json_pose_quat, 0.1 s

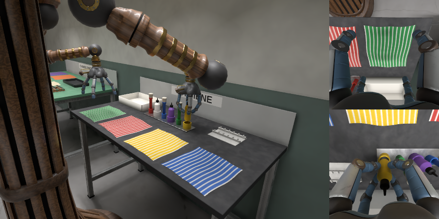R 703 -122 122, 0 0 -100, 71 70 0, 34, tips 0 -27 178, 28 -1 178, 0 27 178, -26 0 178. L 420 451 169, 0 0 -100, -71 71 0, 195, tips 0 110 179, 110 0 179, 0 -110 179, -110 0 179. Base. Camera -211 -836 529, 67 67 -33, 71 -70 2
{"right": {"position": [0.703, -0.122, 0.122], "rotation": [0.002, -0.388, -0.922, 0.000], "gripper": 0.034, "thumb": [0.000, -0.027, 0.178], "index": [0.028, -0.001, 0.178], "middle": [0.000, 0.027, 0.178], "ring": [-0.026, 0.000, 0.178]}, "left": {"position": [0.420, 0.451, 0.169], "rotation": [0.001, 0.381, -0.924, 0.000], "gripper": 0.195, "thumb": [0.000, 0.110, 0.179], "index": [0.110, 0.000, 0.179], "middle": [0.000, -0.110, 0.179], "ring": [-0.110, 0.000, 0.179]}, "base": [0.000, 0.000, 0.000]}

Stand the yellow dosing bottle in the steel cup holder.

{"right": {"position": [0.704, -0.121, 0.113], "rotation": [0.000, -0.387, -0.922, -0.002], "gripper": 0.020, "thumb": [0.000, -0.020, 0.175], "index": [0.017, -0.001, 0.174], "middle": [0.000, 0.017, 0.173], "ring": [-0.015, 0.000, 0.173]}}
